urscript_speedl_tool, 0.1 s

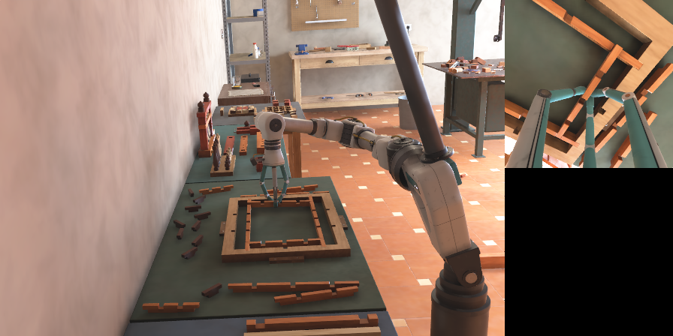R 42 688 1783, 0 100 -5, -2 5 100, 6, tips 0 -13 199, 3 6 197, -5 6 198. Base. Camera 710, -2 29 96, 100 6 0

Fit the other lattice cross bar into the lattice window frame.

speedl(in_tool([0.000, 0.000, 0.000, 0.00, 0.00, 0.00]), a=5)
rq_move(224)
set_thumb([0.000, 0.000, 0.000])
set_index([0.000, 0.000, 0.000])
set_middle([0.000, 0.000, 0.000])
set_base([0.000, 0.000, 0.00])
